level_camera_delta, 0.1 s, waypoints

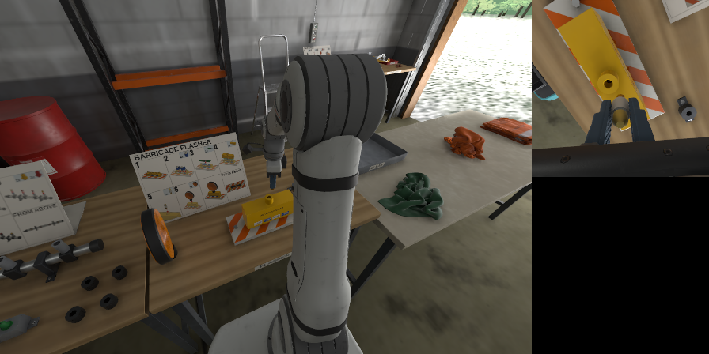R 25 503 542, 0 100 0, -1 0 100, 20. Base. Camera 1559, 0 66 75, 100 0 0

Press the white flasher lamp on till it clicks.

R487511483499499500480 B500500500
